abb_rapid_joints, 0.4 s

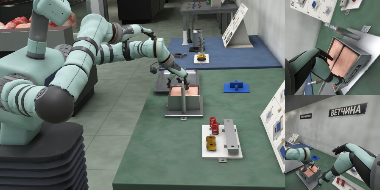R joints 91 71 -30 127 -122 66 -116, 477 -46 332, 11 73 -67, 90 21 38, 81, tips 13 -10 103, 18 89 104, 3 90 105. L joints 86 60 -53 106 98 -127 91, 589 234 89, -11 39 -91, -99 2 12, 42, tips 13 -2 105, 13 -76 106, 5 -37 62. Torso joints 134. Base. Camera 664 -1268 558, -14 94 -31, 99 13 -6
T_ROB_R: MoveAbsJ [91.1,71.2,-29.8,127.2,-122.0,66.0,-116.4], vmax, fine, tool0;
T_ROB_R: g_MoveTo 80.6;
T_ROB_R: Set_thumb [12.6,-10.3,103.3];
T_ROB_R: Set_index [17.8,89.0,104.3];
T_ROB_R: Set_middle [3.4,89.6,105.3];
T_ROB_L: MoveAbsJ [85.8,60.5,-52.8,106.1,97.5,-126.7,90.6], vmax, fine, tool0;
T_ROB_L: g_MoveTo 41.7;
T_ROB_L: Set_thumb [12.8,-2.1,104.7];
T_ROB_L: Set_index [13.0,-76.2,105.5];
T_ROB_L: Set_middle [5.2,-36.6,62.3];
Set_torso [133.9];
Set_base [0.0,0.0,0.0];

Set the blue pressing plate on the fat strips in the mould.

T_ROB_R: MoveAbsJ [91.2,71.2,-29.9,127.2,-122.0,66.1,-116.3], vmax, fine, tool0;
T_ROB_L: MoveAbsJ [85.2,65.6,-45.5,106.2,96.9,-122.0,74.3], vmax, fine, tool0;
T_ROB_L: Set_thumb [12.8,-2.0,104.7];
T_ROB_L: Set_index [13.1,-76.2,105.5];
T_ROB_L: Set_middle [5.2,-36.7,62.5];
